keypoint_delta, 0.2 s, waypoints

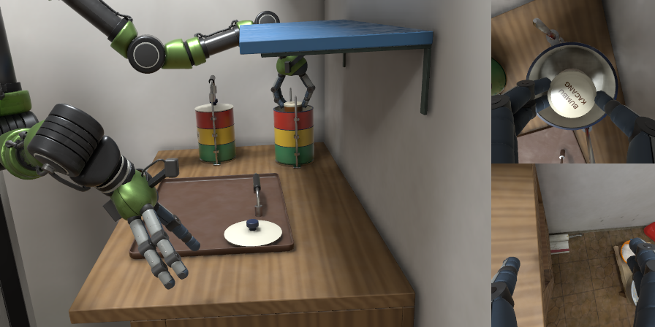R -111 348 631, 57 79 -20, -6 -21 -98, 126, tips 0 -75 146, 12 74 147, -12 74 147. L 129 282 1419, 4 99 13, 92 2 -40, 50, tips 0 33 145, 12 -34 147, -12 -33 147. Base. Camera 467, -2 31 95, 100 5 0

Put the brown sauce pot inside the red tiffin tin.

R500500499498500501501500501i500500500m500500500 L500529499487500507513501496t500488498i500510498m500510498 B500500500
